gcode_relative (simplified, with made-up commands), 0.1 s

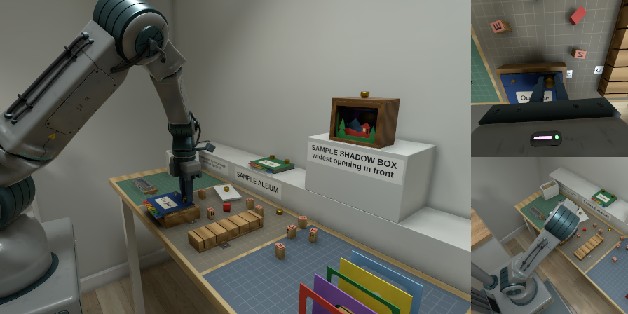R 481 165 65, -1 2 -100, 13 -99 -2, 20. Base. Camera 198 -605 408, 50 83 -26, 86 -52 -2

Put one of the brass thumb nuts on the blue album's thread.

G91 G1 X0.0 Y0.0 Z0.0 A-0.1 B0.2 C-12.0 S0.2
